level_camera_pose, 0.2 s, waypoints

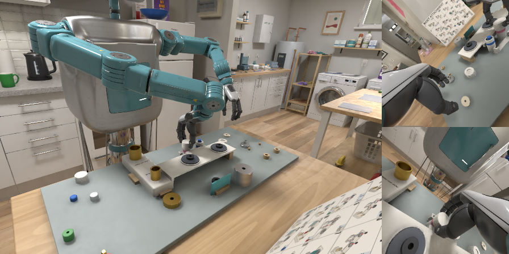R 2 344 678, -1 100 2, -55 -2 84, 33, tips 15 22 125, 24 70 125, 6 70 126. L 193 314 908, 1 100 -1, -51 2 86, 52, tips 15 -13 124, 24 -80 125, 6 -80 126. Base. Camera 436, 2 39 92, 100 -5 0
R500586419499600502445498584033t500500500i500500500m500500500 L548578477501600499449502586052t500500500i500500500m500500500 B500500500

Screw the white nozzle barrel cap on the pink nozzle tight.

R500586420499600502445498584029t501499500i500496500m500496500 L548578477501600498449502586052
